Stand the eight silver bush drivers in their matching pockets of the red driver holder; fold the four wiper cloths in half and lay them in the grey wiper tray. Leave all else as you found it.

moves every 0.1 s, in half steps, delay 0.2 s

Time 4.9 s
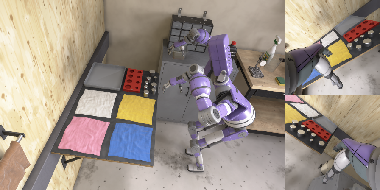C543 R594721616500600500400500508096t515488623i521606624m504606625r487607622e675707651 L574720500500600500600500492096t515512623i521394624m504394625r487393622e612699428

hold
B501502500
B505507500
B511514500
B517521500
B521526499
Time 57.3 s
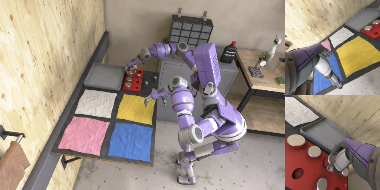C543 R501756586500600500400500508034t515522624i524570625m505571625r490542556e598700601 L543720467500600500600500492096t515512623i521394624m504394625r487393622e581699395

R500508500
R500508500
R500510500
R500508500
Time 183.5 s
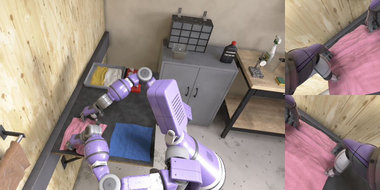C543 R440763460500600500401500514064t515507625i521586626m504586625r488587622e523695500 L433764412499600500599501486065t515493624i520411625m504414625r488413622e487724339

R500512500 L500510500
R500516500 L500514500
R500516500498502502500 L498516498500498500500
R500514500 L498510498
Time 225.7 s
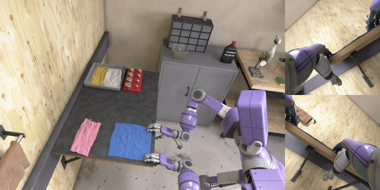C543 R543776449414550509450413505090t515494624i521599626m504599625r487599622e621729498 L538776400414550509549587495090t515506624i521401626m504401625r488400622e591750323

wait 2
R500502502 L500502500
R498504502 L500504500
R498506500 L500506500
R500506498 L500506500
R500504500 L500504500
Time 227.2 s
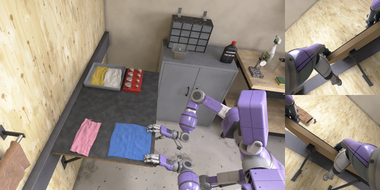C543 R543778449414550509450413505091t515494624i521600625m504601625r487600622e621730498 L538778400414550509549587495091t515506624i521400625m504399625r488400622e592751323

hold
Lm500503501
hold
R500502500m500497500 L500502500500500498500m500503501
R500504500 L498506502i500502501
R504506498 L500506502
R508506498500500502500 L504508500500502500500
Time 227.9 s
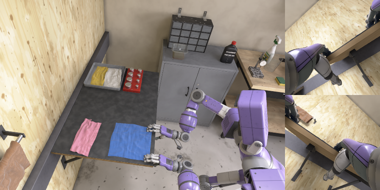C543 R543778449414550509450413505091t515494624i521600625m504600625r487600622e620730498 L538778400414550509550587495090t515505624i521400625m504400625r488400622e592752323

R510506499500498504500i500498501 L508508498500502502500
R514506499500498504500m500496501 L512508499500500504500m500505500
R516506499500500504500i499496501m500495501 L516506499500500504500i500504501
R516504499500500504500r501500499 L518506501500500504500m500506500
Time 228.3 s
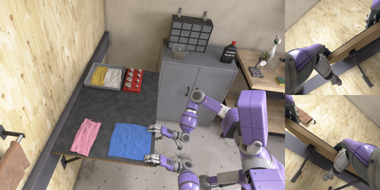C543 R545779449413548509453412505092t515494624i521601625m504601625r487600622e621731498 L539779400413548509548588495092t515505624i521399625m504398626r488400622e592753323

R514504499500500504500 L516506499500500504500i500505501
R514504499i500496501m500494500 L514506499m501507500
R510506499500500502500i500496501 L512506499500500502500
R508506498502500502500 L510506501i499506501m501508500
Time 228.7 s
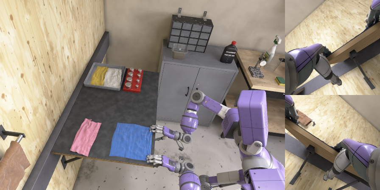C543 R547779449411545508455411505091t515495624i520600625m504600625r488600621e621732498 L542779400411545509545589495092t515505624i521399625m504398625r488400622e593754323

Rr499500501
R504504500m500494500 L504506500500500500500m500508500
R504504500i501495501 L504506500i500506501m500508500
Rm500493500 Lm500508500
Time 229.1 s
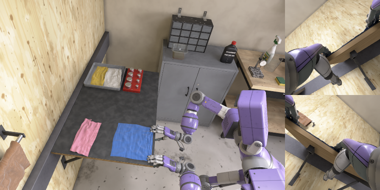C543 R548779449411544509456410504091t515495624i520600625m504600625r487600622e621733498 L543779400411544509544590495091t515505624i521400625m504399625r488400622e593754323

Lm500509500
R504504500500500500500 L506506500500500500500i500506501
R508506498500500502500i500495501 L510506501
R512506499 L512506499500500502500
R512506499500500502500i500495501 L514506499500502504500m500509500
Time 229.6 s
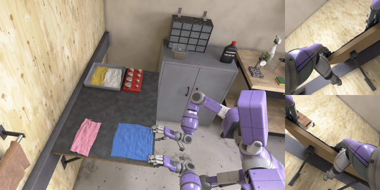C543 R549779449410543509457410505090t515495624i521600625m504600625r487600622e621733498 L543779400410544509543590496090t515505624i521400625m504400625r488400622e593755323

R512506501500500504500 L512508499
R512506499 L512508501500500502500
R512508499502500502500m499493500 L512508501500500502500e500502506
R512508499502500502500i500495501 L514508499500500502500
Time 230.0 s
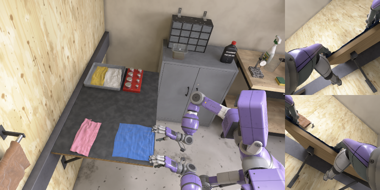C543 R551779448409541509460409505090t515495624i521599625m504600625r487600622e621734498 L545779400409541509541591495090t515505624i521401625m504400625r488400622e594756323

R512506499500500502500 L514506499500500502500
R512506499500500502500 L514508499500500502500i500506502m500509501
R512506499500500502500 L512508501500500504500
R512506501500500504500 L512508501
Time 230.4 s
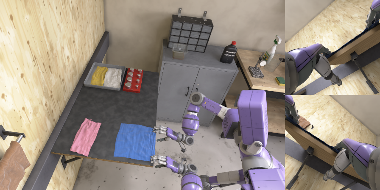C543 R552779448408539509461408504090t515495624i521600625m504600625r487600622e622735498 L547779400408539509539592496090t515505624i521401625m504400625r488400622e594756324

R512508499i501494501 L512506499500500502500i500506501e510520497
R512508499502500502500 L514506499500500502500m501510500e514524493
R512506499502500502500m500492501 L510508499500500502500e510518495
hold
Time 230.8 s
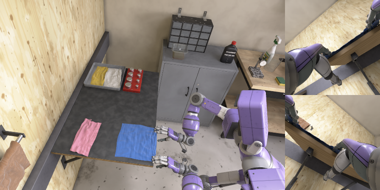C543 R554779448407536509464407504091t515495624i521600625m504600625r487600622e622737498 L549779399408537509537593496090t515505624i521401626m504400626r488400622e595759323

hold
L504506500m500510500
Rm501492500
R504506500 L506506500500500500500
R506506500500500500500i500494502 L508508500e508514496
R508506498m500492500 L510508501500500502500e512520495
